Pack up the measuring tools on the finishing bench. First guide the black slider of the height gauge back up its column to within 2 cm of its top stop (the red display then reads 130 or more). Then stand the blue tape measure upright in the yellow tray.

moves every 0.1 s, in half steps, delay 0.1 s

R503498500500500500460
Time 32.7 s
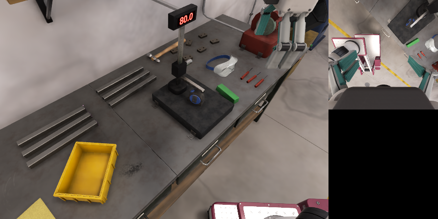C550 R560561343500600501504499600120e588533266

R500504508501498501460
R497514524506492505460
R494530546510486509460
R490544564515480513480
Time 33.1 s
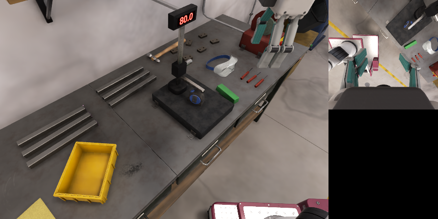C550 R559564347497600503500497600071e587533267

R488552576516478518500
R487556580518476519500
R485556581519476518500
R487558583519474518500
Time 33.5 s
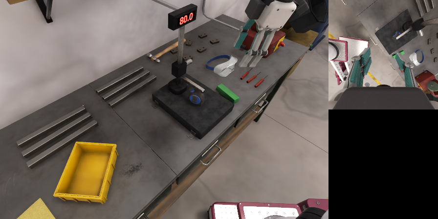C550 R556576363484598513484484598065e586533271

R486558584521474519500
R487556583521476519500
R485554581521476519500
R485556581521476519500
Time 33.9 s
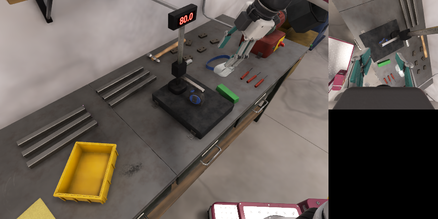C550 R553589382468592522469469590065e583535280

R485556581519476518500
R487556583519474518500
R485554581521474519500
R487556583521476519500
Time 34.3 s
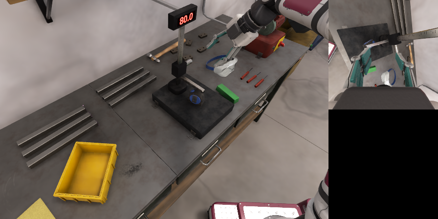C550 R549602400453584526458453578065e580540294

R487554580521476519500
R488552578521476519500
R489548571518478519500
R490538559515482516500
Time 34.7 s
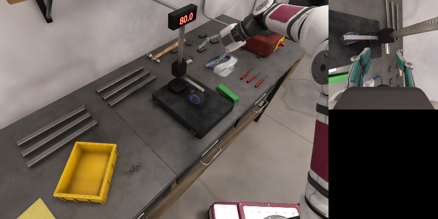C550 R546615417438574526452438562065e582549313

R492528544512486511500
R496520531509490508500
R497510519506496505500
hold
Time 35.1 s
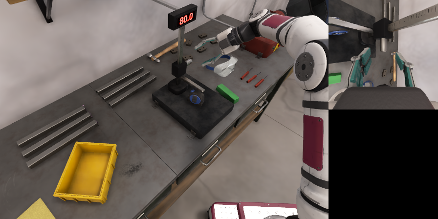C550 R544622426430567525451430553065e585559325

R501494499501500501500
hold
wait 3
R501494496
R501492496
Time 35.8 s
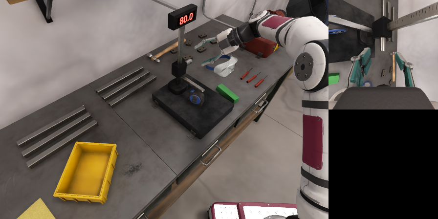C550 R544622427430566525452429552065e585559326

hold
hold
R503496497
R501498499
R492506500
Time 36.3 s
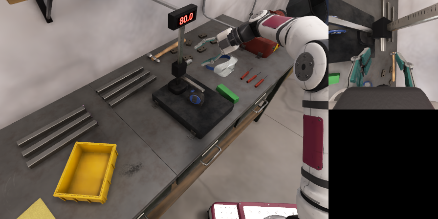C550 R544622426430566525452429552065e585559326

R480516504
R469526507
R464532510
R461536510
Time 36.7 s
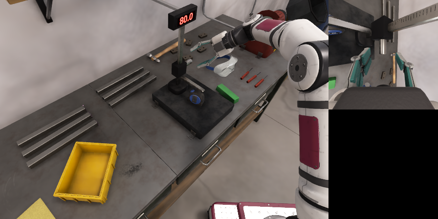C550 R539627428430567525452429552065e583561327

R464534510
R473524508
R480514504
R490506502
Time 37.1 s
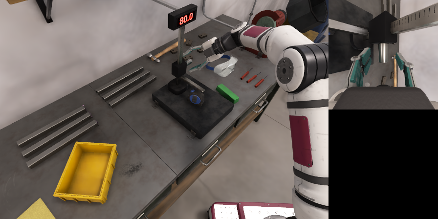C550 R532634430430567525452429552065e580565331

hold
R501496499
hold
R503496497500500500460
R503494497500500500460
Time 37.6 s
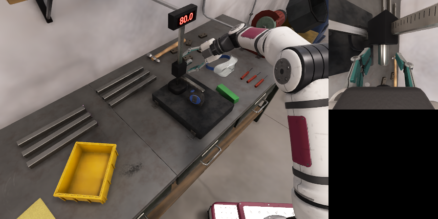C550 R531635431430567525452429552065e579566332

R503494497500500500460
R501496499501500501466
hold
R501496499500500500500
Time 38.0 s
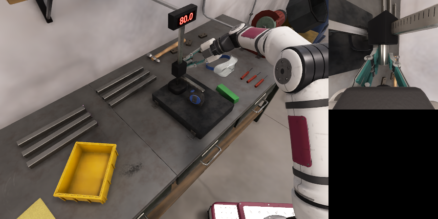C550 R531635430430566525452429552023e579566332

R501494499
R501484499500500500492
R501468499
R501448499
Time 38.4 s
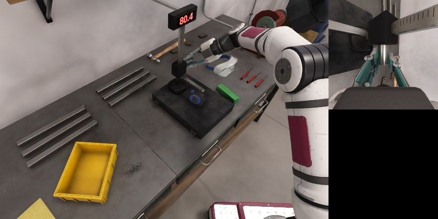C550 R531634430430566525452429552023e579566331

R503440497
R503440497
R503442497
R503448497
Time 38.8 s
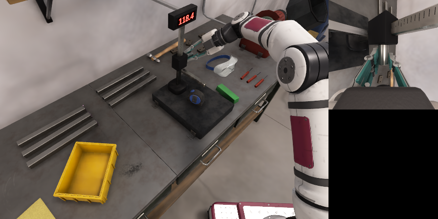C550 R531623430430567525452429552023e579564329

R503460497
R503474497
hold
hold
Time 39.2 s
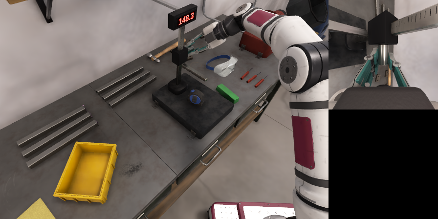C550 R531617430430567525452430552023e579562328

hold
R503496497501500501540
R503496497501500501540
R503498497500500500538
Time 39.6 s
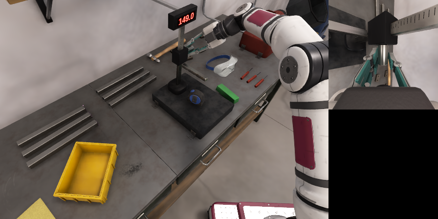C550 R531617430429566525452429551034e579562328

hold
hold
hold
R510494495499502501500
R524488489494506503500
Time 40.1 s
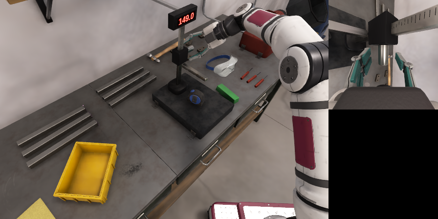C550 R531617430430566525452429551064e579562328

R542480481490512505500
R560474473485520508500
R565482467481524509500
R558498466478524510500
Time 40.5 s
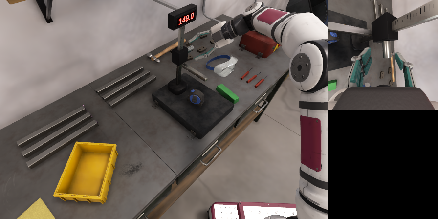C550 R539615427429566527460432561064e583558324

R545516468478524510500
R538528470478524510500
R533536470476524511500
R528538469476526511500
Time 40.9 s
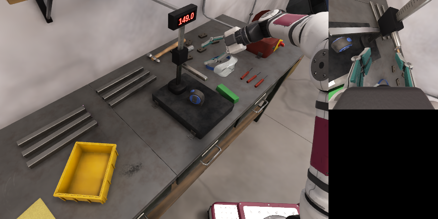C550 R549618420430565530478440577064e587552318

R527538468478526510500
R524534465478524510500
R521534462478524510500
R515534460478526510500
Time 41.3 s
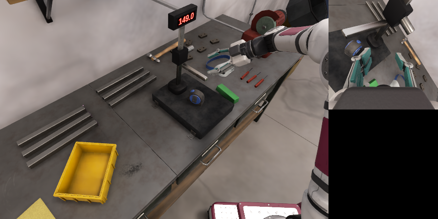C550 R555627413431564532499454589064e588550314

R509532457478526510500
R505532453478524510500
R502530453478524510500
R499530450478526510500
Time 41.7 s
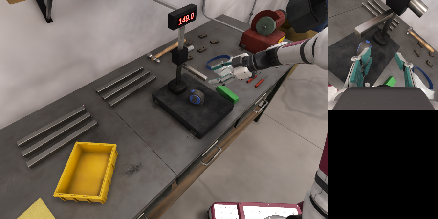C550 R557635404432565535519469593064e588547310

R498530452478524510500
R498528452478522510500
R498526455479522508500
R498522460483520506500
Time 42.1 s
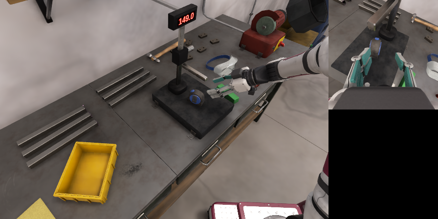C550 R557642394434565537539487591064e588544305

R500518470486516506500
R500512479490510505500
R501506484494506503500
hold
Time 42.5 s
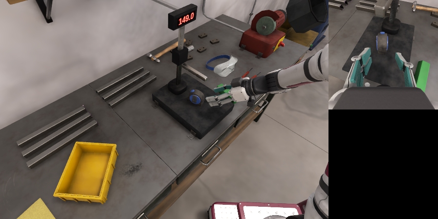C550 R556647387436566539550498586064e588543303

hold
hold
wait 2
R503496500
hold
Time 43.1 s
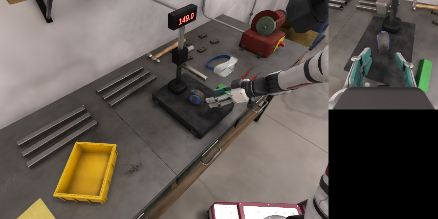C550 R556647387436566539551500586064e587543302

R501498501
hold
R501496499
R501496499
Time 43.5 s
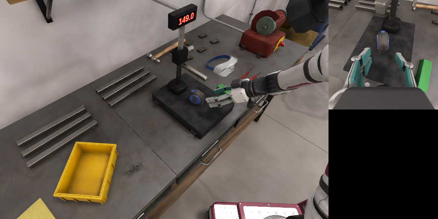C550 R556647387436566539551500586064e587543303

R489504506
R474514514
R463522520497498500500
R457524526
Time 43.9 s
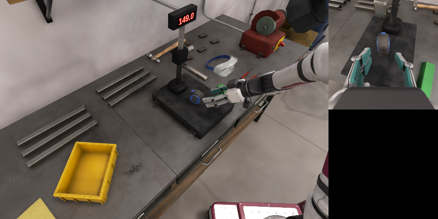C550 R553650389436567538551500586064e586544305

R452526526500498500500
R454524523
R466518520
R475512515500500500500
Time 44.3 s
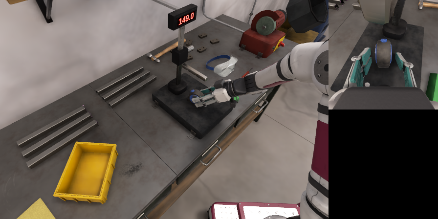C550 R542656395436567537550500587064e582549312

R486506506
hold
hold
hold
R501496499500500500460
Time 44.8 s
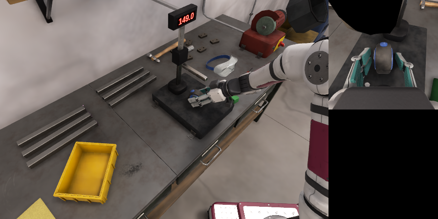C550 R540658396436567537550500587064e581551315

R501496499500500500460
R501496499500500500460
R503496500500500500460
R501496499500500500490
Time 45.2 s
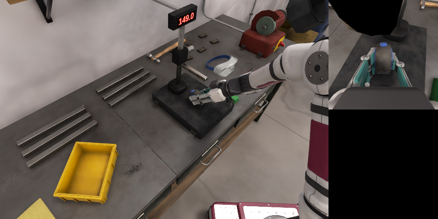C550 R540658396436567537550501587031e580551315

R501496499501500501490
R503494497500500500490
R512488492500500500500
R522478485
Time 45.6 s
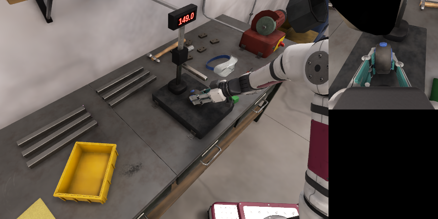C550 R540658396436567536550501587031e581551315

R527474482
R523476483
R515484489
R507492495
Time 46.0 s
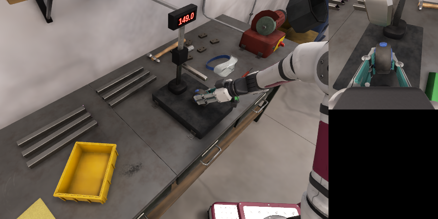C550 R545654393436567537550500587031e583548311

hold
hold
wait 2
R485494489500504500500
R468492476500510500500
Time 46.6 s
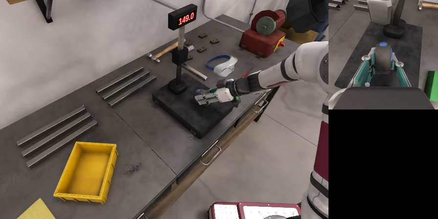C550 R545653393436567537550501587031e583548310

R443490459500516500500
R425490448501520501500
R415490442500524500500
R419488443500524500500
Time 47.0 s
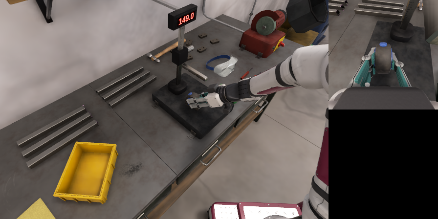C550 R533653385440567544559500581031e579544303

R419488443500522500500
R425490448500522500500
R443492459500518500500
R462494471500512500500
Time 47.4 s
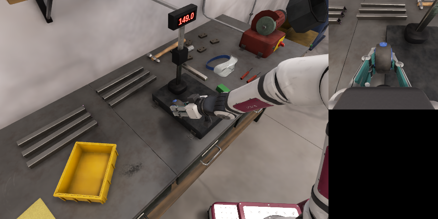C550 R516651374449567554572500569031e570540291

R475494480500508503500
R475494483500506503500
R476492481500508500500
R476494481500508500500
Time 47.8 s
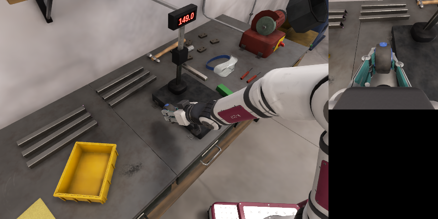C550 R508651368452567557577501564031e564540286

R474496479500508500500
R472496480500508500500
R469492477500508500500
R469492477500510500500
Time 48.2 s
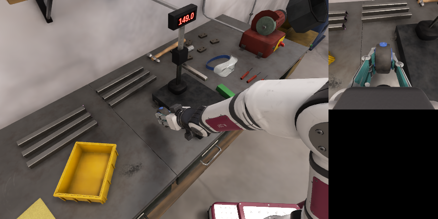C550 R502651364456567560581500559031e555541278

R469494477501510501500
R465494476501510501500
R452494467500514500500
R441494457500518500500
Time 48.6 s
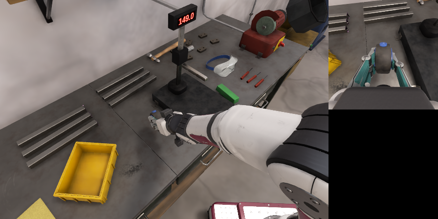C550 R495650359460567563585501553031e543544266

R428492448500520500500
R422492446500522500500
R418492442500524500500
R416492440500524500500e462544441
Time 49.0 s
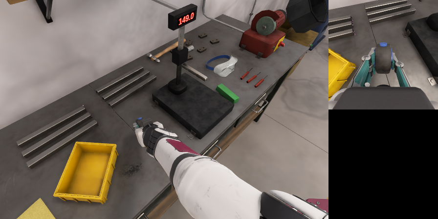C550 R480649349471567568592501539031e531553246

R417492443500522500500e470534467
R417492443500522500500e473528491
R418490444500524500500e473524506
R417488443500524500500e470526518
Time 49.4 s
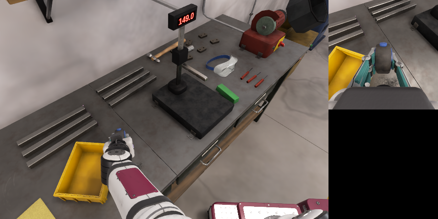C550 R461648336484567572598500522031e524561238

R418490444500522500500e464530527
R420490446501522501500e461536534
R427490450501522501500e461540537
R440490459499518501500e461542534
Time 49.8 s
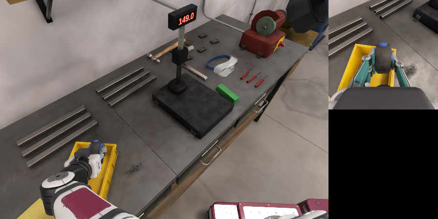C550 R443646323497566575600500504031e516568243

R455490470499512501500e467536527
R469494477500508500500e474530522
R481494485500506500500e484520521
Re495508509
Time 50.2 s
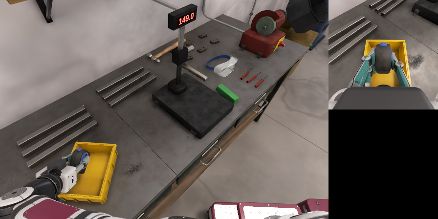C550 R432646315505567574600500493031e509576249

hold
hold
R503498500
R509508505e500498508
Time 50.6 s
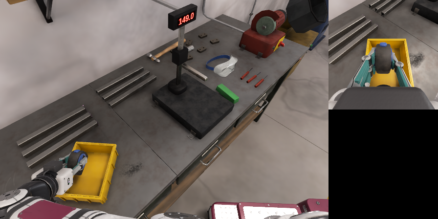C550 R431645315506567574600500492031e508577250

R513522509e502496515
R518540513
R519556512
R515562508
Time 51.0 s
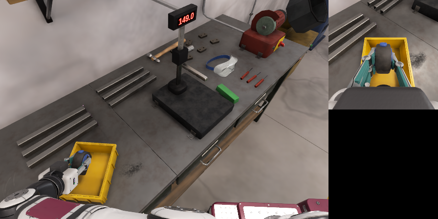C550 R433651317506567574600500492031e508576252

R507554504
R504544498499500501500
R501534499
R501524499
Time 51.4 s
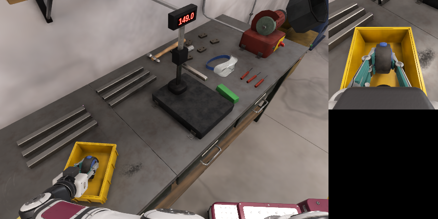C550 R434664318506567574600500492031e505581252

R503516500
R503506500
hold
hold
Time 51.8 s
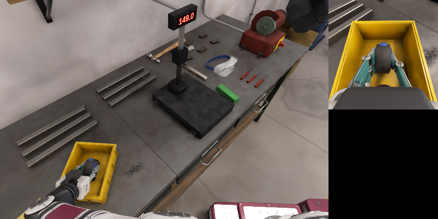C550 R434668318506566575600500492031e504583252

R503506500497500500526
hold
hold
hold
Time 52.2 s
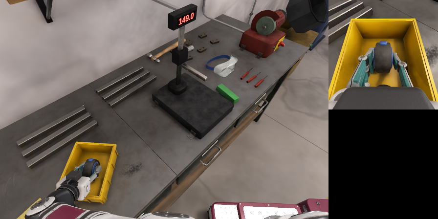C550 R434669318506566575600500492054e504583252

R501486499
R503472497e507488495
R502450491497500500500e515476492
R501430484
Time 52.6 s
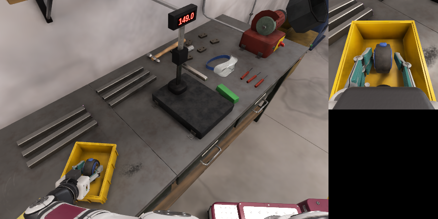C550 R434667317506567574600500492058e505582252

R499418475
R498416463
R498420452
R497430446
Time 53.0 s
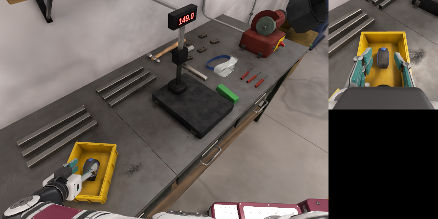C550 R434651312505568573600500492058e510574250

R497442446
R498452455
R498462466499500499500
R500470473
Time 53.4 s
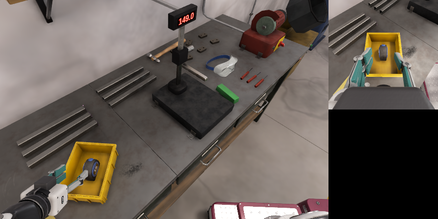C550 R433639301506568573600500492057e513570247

R501480484500500500500e502500486
hold
hold
hold
